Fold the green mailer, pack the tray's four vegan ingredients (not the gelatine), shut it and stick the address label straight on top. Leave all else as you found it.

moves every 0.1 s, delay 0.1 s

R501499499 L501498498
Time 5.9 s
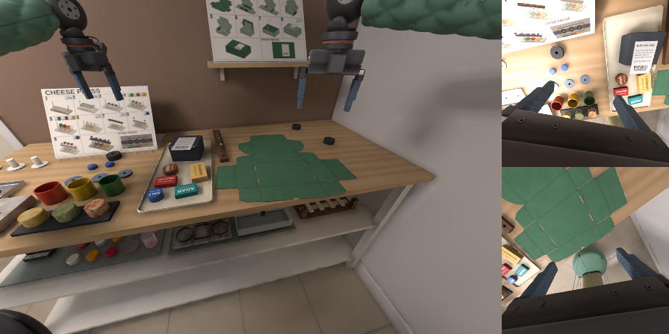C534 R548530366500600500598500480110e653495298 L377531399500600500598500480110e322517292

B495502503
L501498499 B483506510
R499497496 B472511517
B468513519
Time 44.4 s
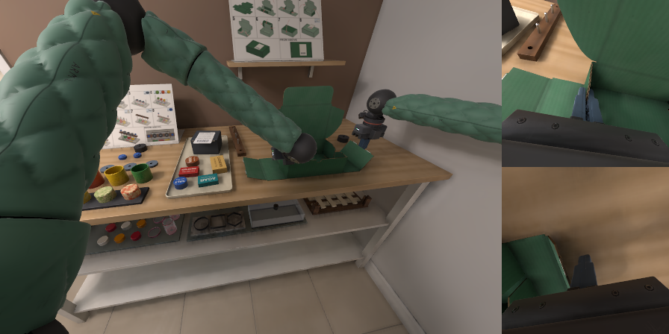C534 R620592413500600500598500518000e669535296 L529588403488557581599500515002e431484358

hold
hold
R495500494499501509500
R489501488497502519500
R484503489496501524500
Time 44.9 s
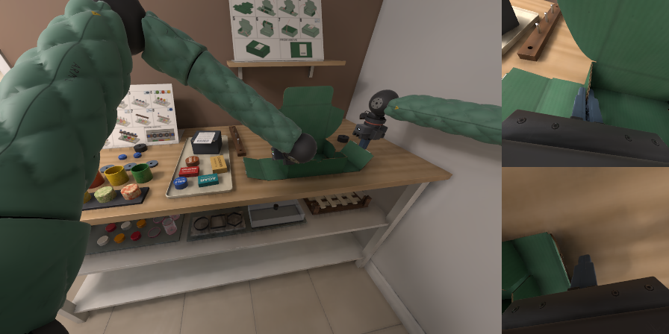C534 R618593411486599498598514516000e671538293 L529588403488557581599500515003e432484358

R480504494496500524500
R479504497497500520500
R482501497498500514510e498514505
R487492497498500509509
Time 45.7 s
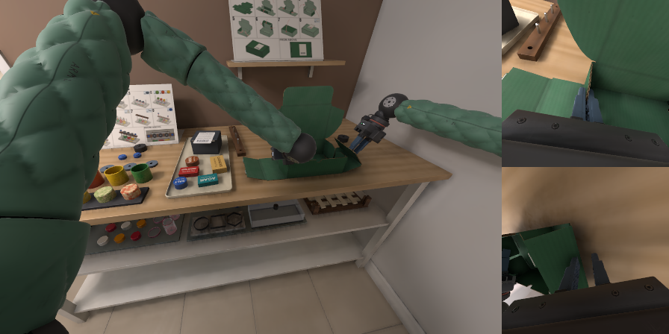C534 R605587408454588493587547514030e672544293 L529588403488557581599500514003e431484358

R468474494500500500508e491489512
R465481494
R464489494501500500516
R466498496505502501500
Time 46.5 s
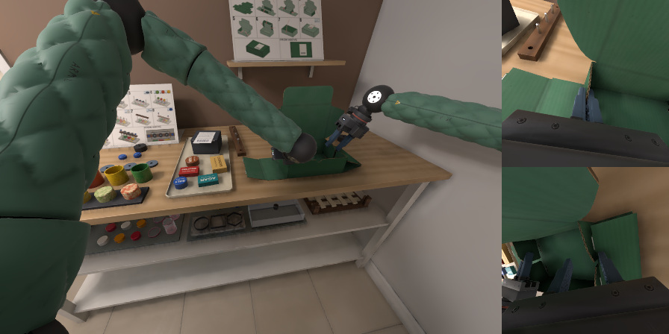C534 R583583407462591518592536515036e673539291 L529588403488557581599500515003e431484358

R499513508525506481500e502492495
R500513506521504482500
R499513503514501485500
R499513501508500489500
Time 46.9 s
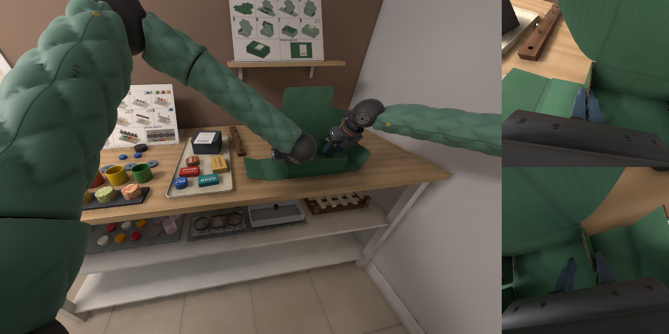C534 R583589410486587547598507516036e673536289 L529588403488557581599500515002e432484358

R499512500503500493500
R500507499
R500501499500500499490
R501498500
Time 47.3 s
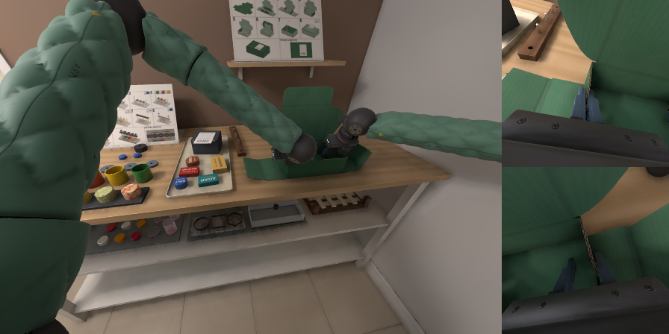C534 R583593410492587549599500516036e673537290 L529588403488557581599500515002e432484358

R502497500500500500481
R503496500
R503496500500500500483
R503497500
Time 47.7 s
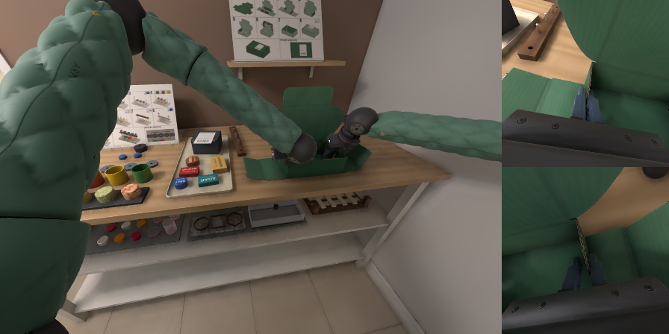C534 R585592410492587549599500516003e673537290 L529588403488557581599500515003e431484358

R501497499
hold
hold
hold
R499498500500501500517
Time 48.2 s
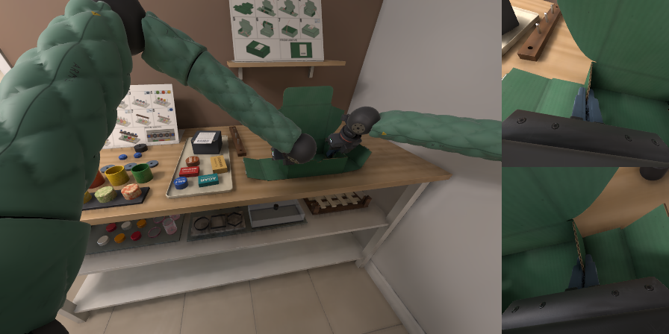C534 R585592410492587549599500517002e674537289 L529588403488557581599500514003e431484358

hold
hold
hold
R499497498
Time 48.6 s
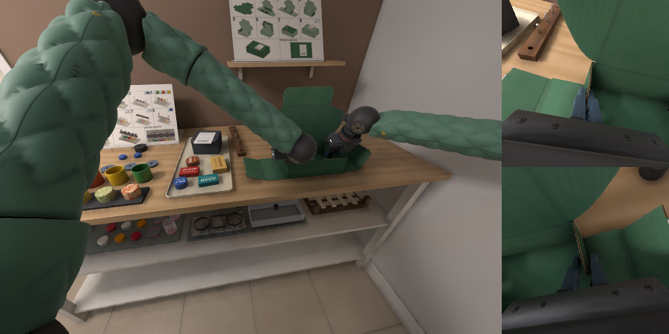C534 R585592410492587549599500516019e673537289 L529588403488557581599500514002e432484358

R500486491
R502472484500500500481
R505458478498500499500e504485488
R511451478494500499500e503481488
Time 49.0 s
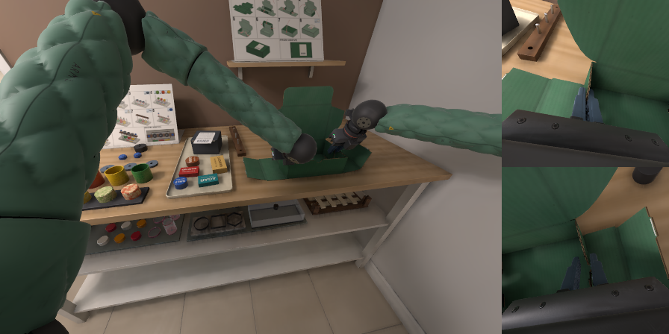C534 R587582405493587549599500516011e675533285 L529588403488557581599500514002e431484358

R525460491485499501500e498485498
R541475507478498504500e493492509
R552490515477498508500e493502513 L499503500
R554499515480498511500e495510513
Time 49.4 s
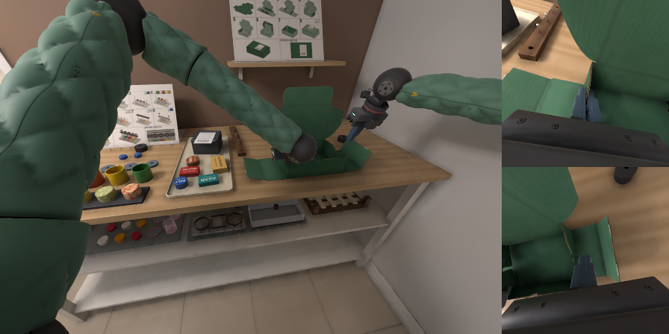C534 R603570406486596524598510517000e675528284 L529587403488557581599500515002e432484358

R552511514482498514500
R541521512484497515500
R518537506487497514500
R496548500491498513500e495531516
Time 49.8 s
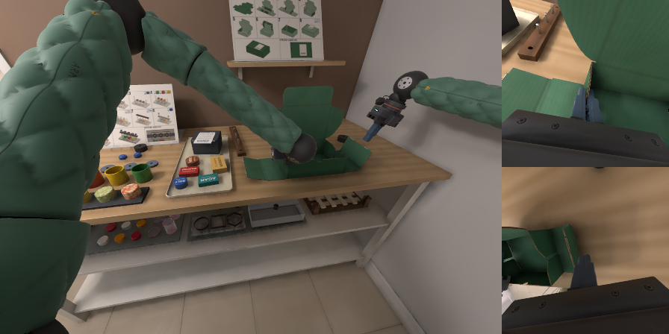C534 R620580411464593499592535515000e673537289 L529588403488557581599500514002e431484358

R486544497494499510500e496527512
R489532498496499508500e496521509
R493516499e496514508
R497504499e497508505
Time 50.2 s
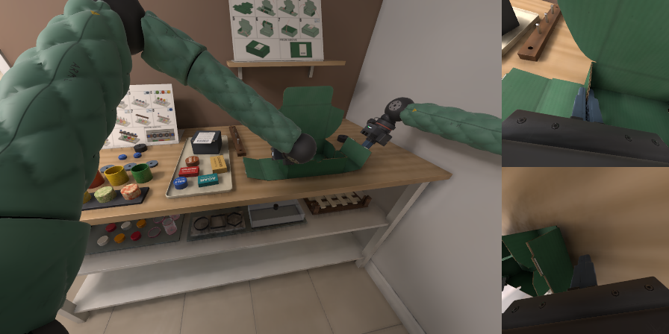C534 R616595410454588492587547514000e673545291 L529588403488557581599500514002e431484358

Re497504505
R499498499
hold
hold
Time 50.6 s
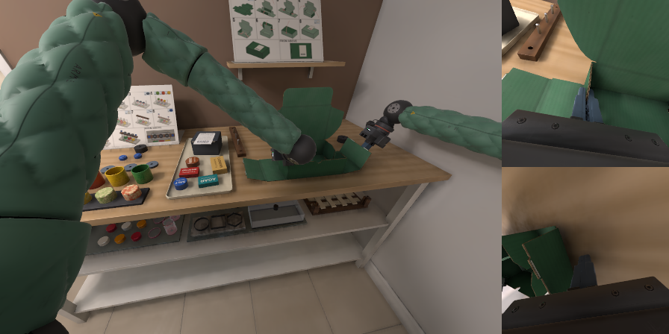C534 R616596410454588492587547514000e673546291 L529588403488557581599500514002e431484358

hold
R489502498
R479505496
R478503496500501500500
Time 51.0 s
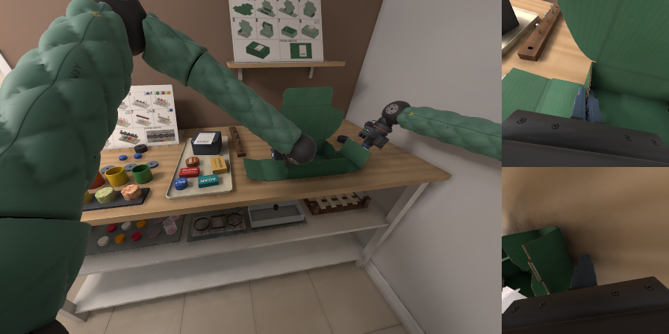C534 R611597409454588492587547514000e673547292 L529588403488557581599500514002e431484358

R485499497
R491497498
R494495498
R493488498e495495507
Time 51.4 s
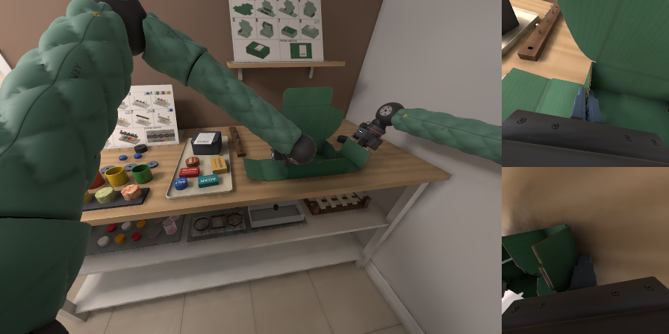C534 R607596408454588493587547513000e673547292 L529588403488557581599500514002e431484358

R491482498500499501514
R487478497500499502500
R484480497499500504528
R481484496499500508500
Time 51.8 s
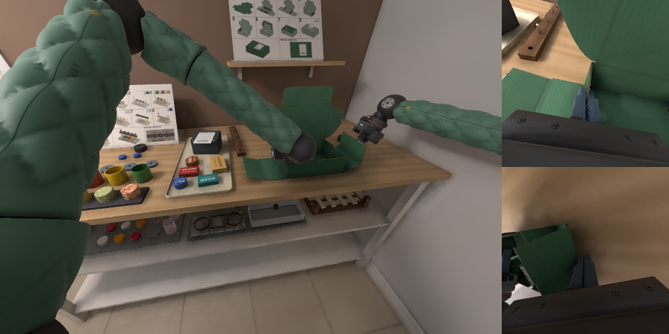C534 R603588408451587492586549513023e672543292 L529588403488557581599500515003e431484358

R480489496498500510507
R480491496498500511500
R479492497498500511500
R486495498499500507500
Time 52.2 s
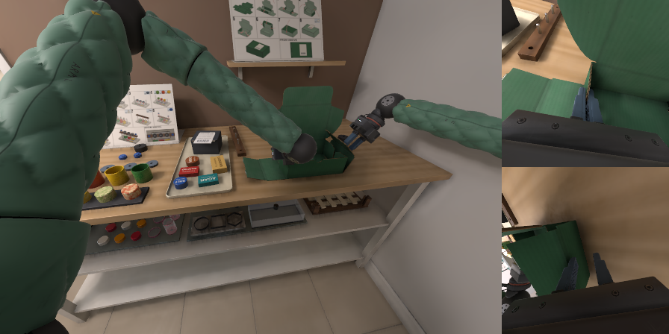C534 R595584407439578490577562512030e672547293 L529588403488557581599500515003e431484358

R494497499500500503500
hold
R499498499
hold
R495496499500500501500
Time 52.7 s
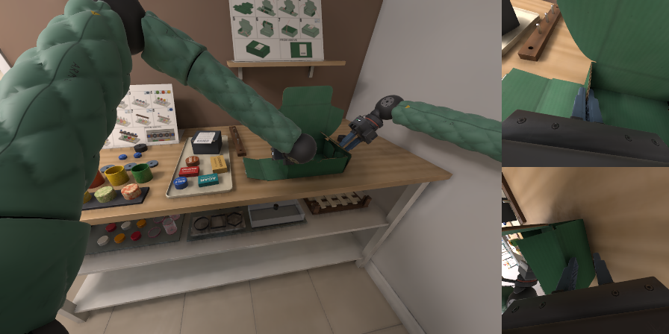C534 R594584406437577490576564512030e672548293 L529588403488557581599500514003e431484358

R492494498500499502500e495500508
R492490498500499502500
R492487498500500502506
R488489498500500500500
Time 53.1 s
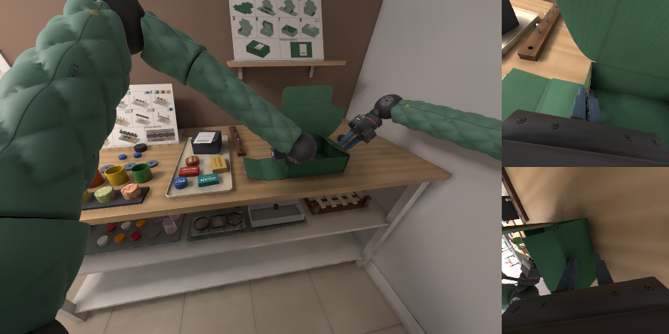C534 R592581406435575489574566512030e672546293 L529587403489557581599499514003e431484358

R484493498501501496524
R479498497506503491500
R473506497512506485495 L502504500503501501506
R475512501518509480500e500483497 L504503500503503500506
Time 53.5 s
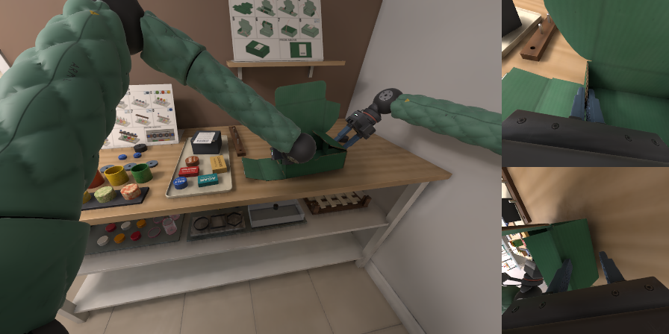C534 R588579406441581497580559513050e672542292 L527587403486557581599500517007e431484358

R477516505523509477486e499480497 L505504501503503500506
R481517508526508477500e498483499 L507503501504504500506
R487516508527506478504 L507503499503505499506
R489524506521503481500 L508503499503505499506
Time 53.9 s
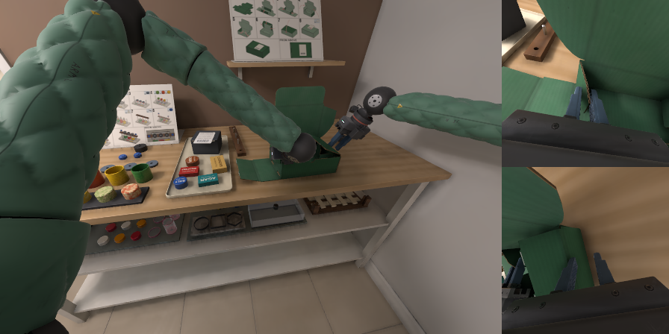C534 R585582409472590532596524516032e674533288 L527588404485557581598501518016e432484359

R489530505514501484500 L507503499502504500506
R489530503507500490500 L505503501503504500506
R488529501503500493500 L504503501502503500506
R492513499 L500504501503501500506
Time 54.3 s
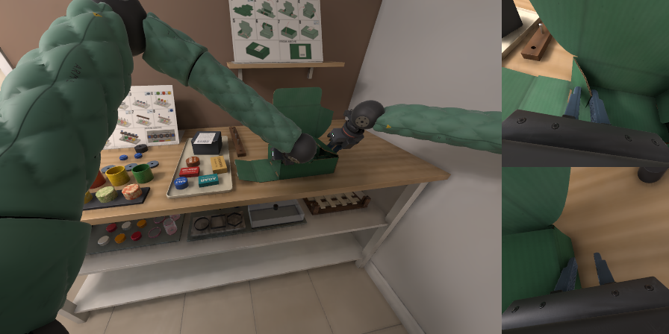C534 R584591411489587549599503517034e672533290 L529588404488557581599500514014e431484359

R496504497500500497492 L498502499504500500506
R499503497 L499502499503500500500
R501502499501501498489 L499502499502500500497
R502502499
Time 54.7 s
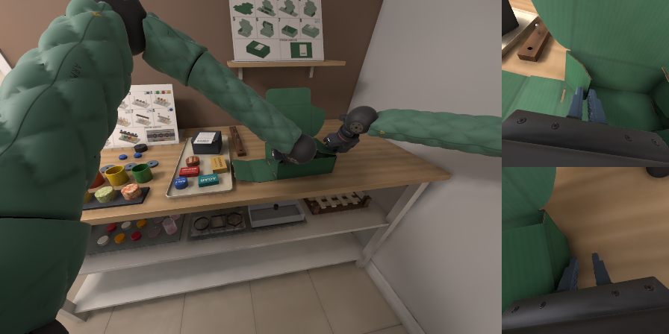C534 R583592410491587548599502517018e672533290 L529588403489557581599500514008e432484358

hold
hold
R499499499500500500500 L499499499500500500497
hold
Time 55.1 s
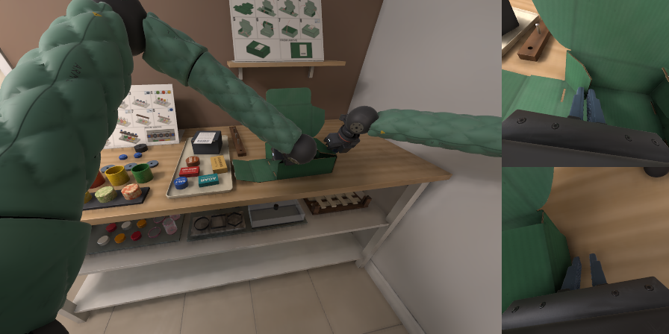C534 R583592410491587548599502516017e673533290 L529588403488557581599500514007e431484358

hold
hold
hold
R500502500502500498483
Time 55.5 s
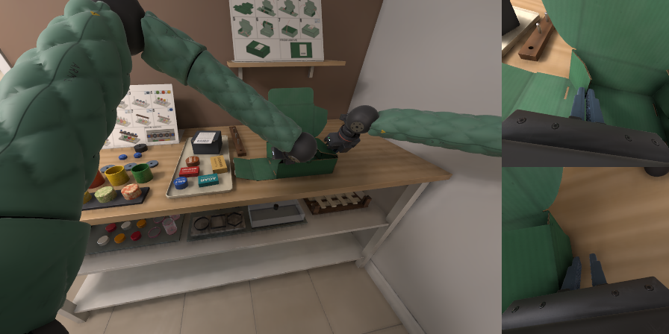C534 R583592410490587548599502516017e673533290 L529588403488558580599500515005e431484358

R500505499503500497500 L500501500502501500528
R499508499
R499510499 L499501500
R500512500
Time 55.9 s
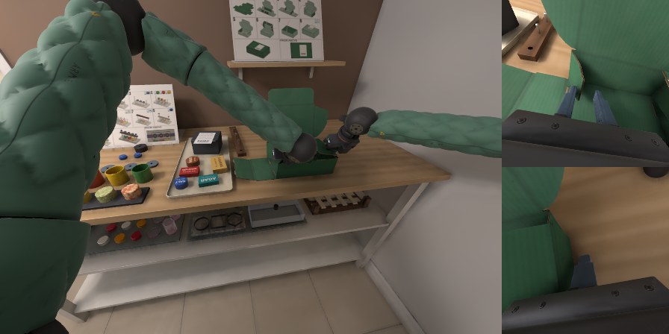C534 R583593410491587549599501516000e673534290 L529588403489558581599500514033e431484358

R501513500 L499500499501500500500
L499491496
L497481492
L490472490500499500500e488486490
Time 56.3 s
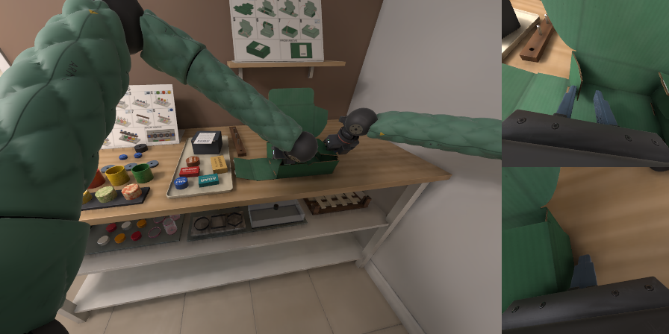C534 R583593410490588547599503516000e673534290 L529584401489558581599500514033e430482357

R501509501 L483471490499499500503e481485488
L478482495499499499500e477493492
L477495500499499499500
L485501502
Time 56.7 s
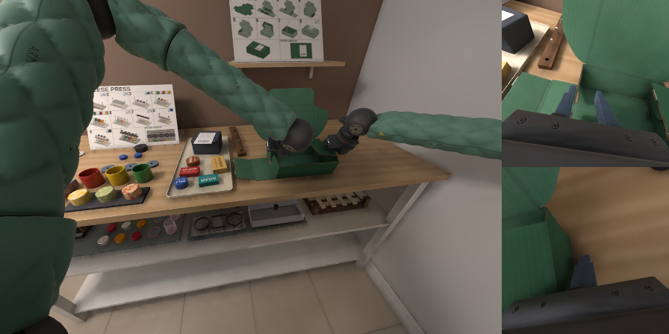C534 R583593410490588547599503516000e673534291 L521576400488559580599499515036e420477353

hold
hold
hold
hold
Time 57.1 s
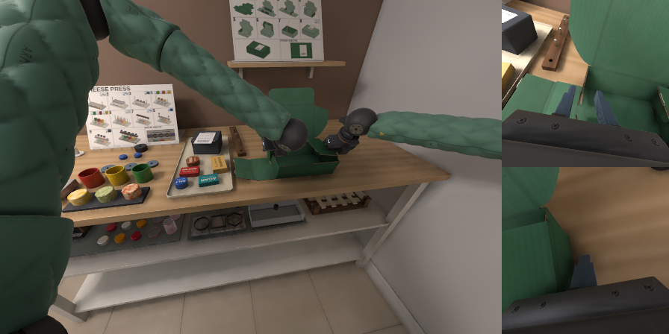C534 R583594410490588547599503516000e673534291 L520577400488559580599500515036e419478353

hold
hold
L499499500
L499499501
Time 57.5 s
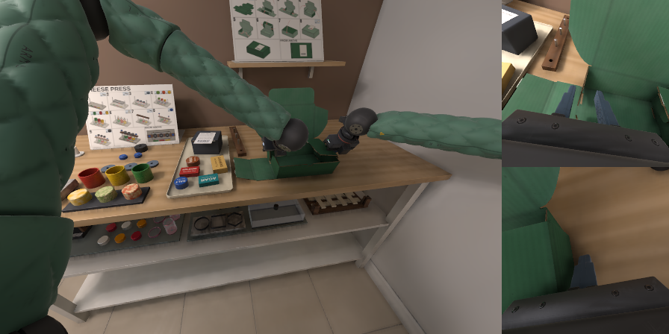C534 R583593410490588547599503516000e673534291 L520577400488559580599500516036e419478353

hold
hold
hold
L499491497493512505540
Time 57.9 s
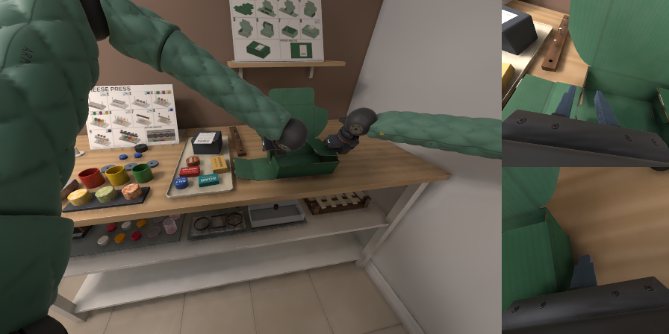C534 R583593410490588547599503516000e673534291 L520577400488559580599500516036e419478353

L499483494487523510540e468493488
L498481493484528512540e464494486
L500486494484528512534e470500490
L501492496483528511500e474505495
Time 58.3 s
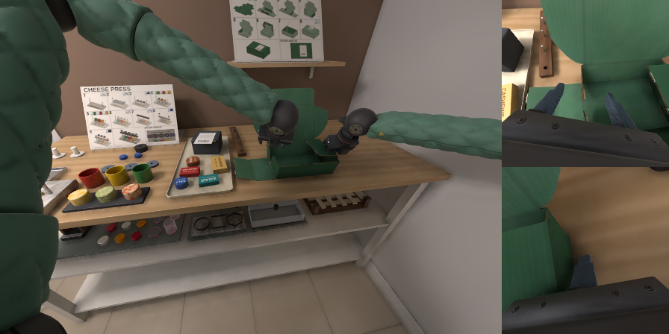C534 R583593410490588547599502516000e673534291 L520571398504574567596516477086e405475347

L501495496483528512500
L500498496484528512500
L500499495484529512500
L499499496484528512500
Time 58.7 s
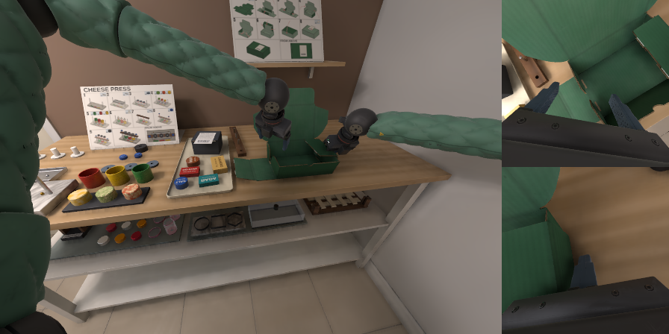C534 R583594410490588547599502516000e673534291 L521570396513590542574520435093e397479347

L499501496484528512500
L500503497484528512500e507522517
L500507497484528512500
L500513498484527511500e518523521
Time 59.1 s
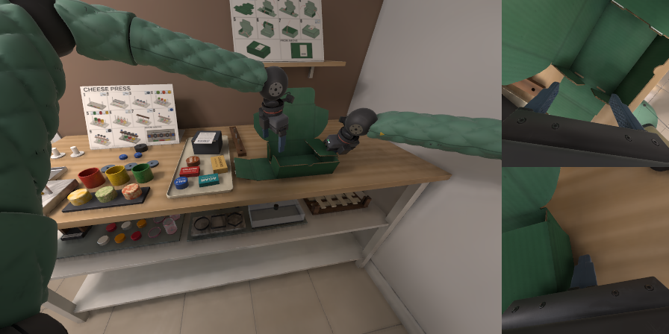C534 R583593410490588547599502516000e673534290 L521571395508599515538511408093e398487353

L499517499486524510500
R501506501 L499516499492515506500
R501502501 L499511499
R500498501 L498505499
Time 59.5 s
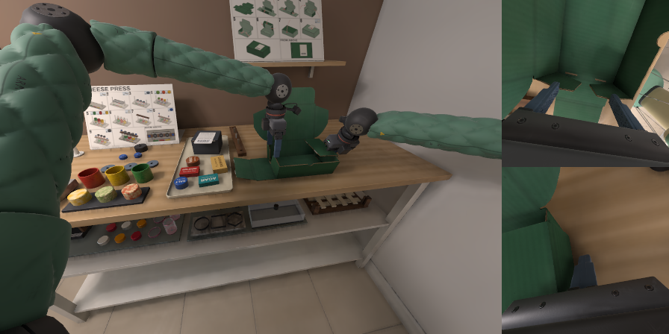C534 R583593409491588547599502516000e673534290 L521578395500600500515500401093e403493357

R500494501 L498504498500500500487
R500495500 L499506499
L499508499500499500472
L499508499
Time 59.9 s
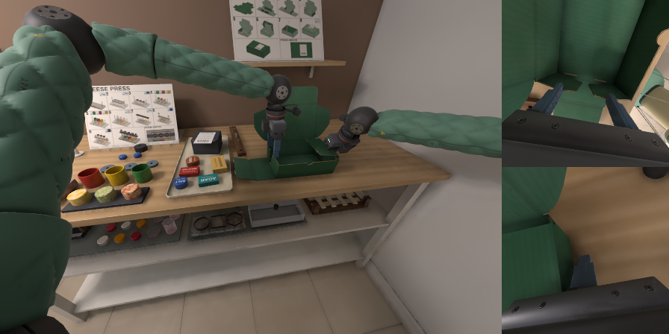C534 R584592410492587549599500516000e673533290 L521579394500600500515500401063e403494358

L498507499500500500485
hold
L499504499
hold
hold
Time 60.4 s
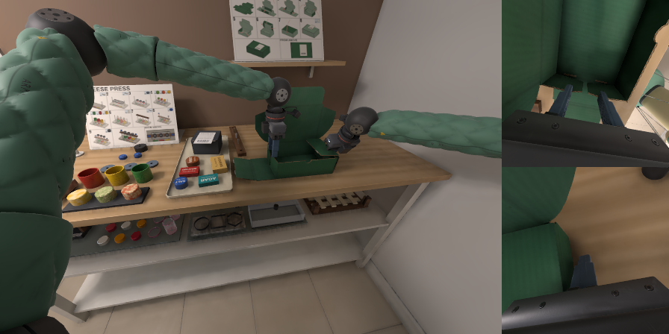C534 R584592410492586550599499516000e673533290 L521580394500600500514500401048e403494358

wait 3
R499499500
hold
hold
R508497501494499506500
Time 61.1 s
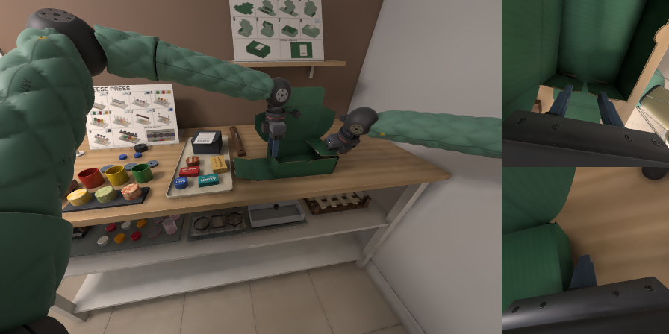C534 R584592410492586550599499516000e673534290 L521580394500600500514500401048e403494358

R518495501488499513500
R525492501484498518500
R525490500482497520500
R523488499482496521500
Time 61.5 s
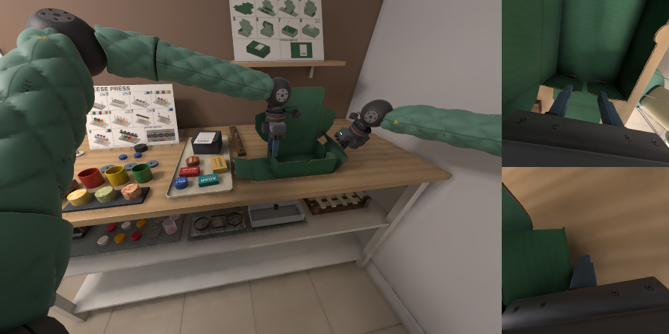C534 R593590410470591529595527516000e676538286 L521580394500600500514500401048e403494358

R520486499482494521536
R515484498483493521500e493514515
R508481497483492521500 L498504500
R499477496485492518500
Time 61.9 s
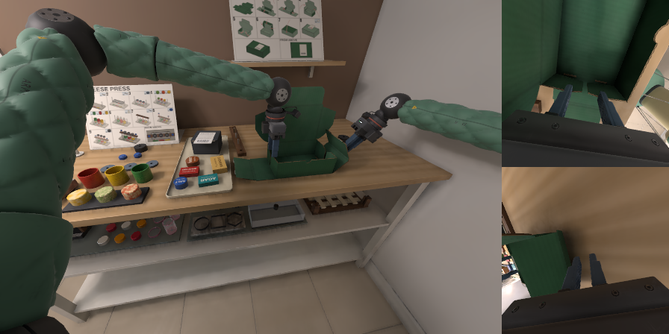C534 R601583410440580501579559513036e675544289 L520580394500600500514500401048e403494358

R491480496489494514500
R491486497494496508500
hold
hold
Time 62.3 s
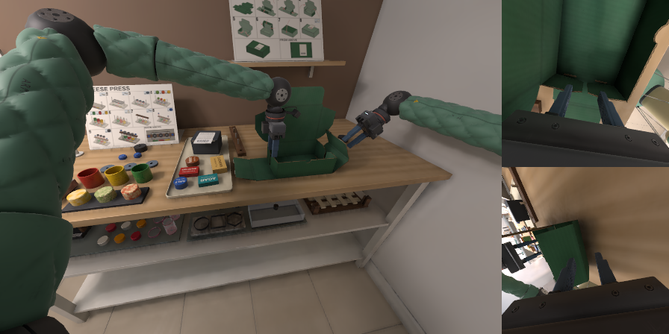C534 R598578409430571489570570512036e672546293 L520580394500600500515500401048e403494358

R499499499
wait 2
R483506496500501500500
R469513494
R466510494e493503511
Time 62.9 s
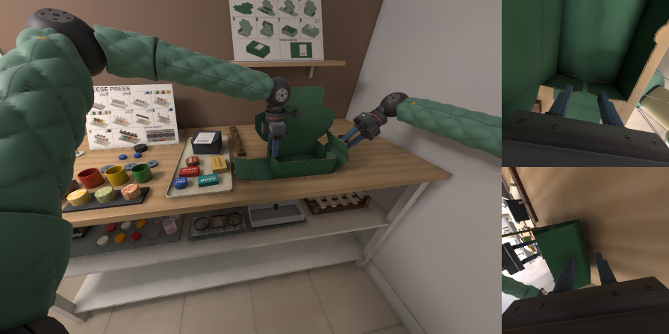C534 R592581408430571490570570511036e672548294 L520580394500600500514500401048e403494358

R470503495500500499503
R474495496500500497500
R477491496501500494509
R478492496502500490500
